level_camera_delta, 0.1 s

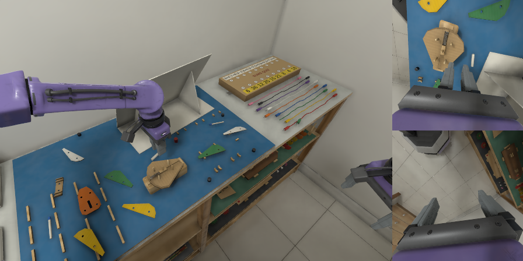R 419 476 204, 0 100 0, -16 1 99, 94. L -122 496 397, 0 100 0, -67 0 74, 21. Base. Camera 622, 0 72 69, 100 0 0

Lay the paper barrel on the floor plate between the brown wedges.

R500500500 L484528551500482500500 B500500500
